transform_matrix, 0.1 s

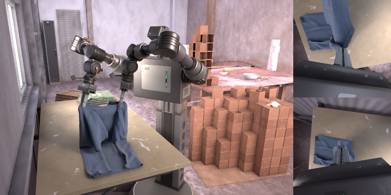R 569 -204 1091, 33 -8 -94, -23 -97 0, 4. L 394 -78 1092, 14 -22 -97, -84 -54 0, 3. Base. Camera 1390 714 1467, -82 -51 -27, -53 85 0
right matrix: 0.915 -0.230 0.331 0.569 -0.216 -0.973 -0.078 -0.204 0.340 0.000 -0.940 1.091; gripper: 0.004
left matrix: 0.522 -0.841 0.141 0.394 -0.813 -0.540 -0.215 -0.078 0.257 -0.003 -0.966 1.092; gripper: 0.003
base: 0.000 0.000 0.000

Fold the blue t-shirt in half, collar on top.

right matrix: 0.908 -0.255 0.332 0.560 -0.239 -0.967 -0.089 -0.220 0.344 0.002 -0.939 1.091; gripper: 0.001
left matrix: 0.501 -0.855 0.132 0.388 -0.826 -0.518 -0.223 -0.087 0.259 0.002 -0.966 1.092; gripper: 0.000
base: 0.002 0.000 0.022
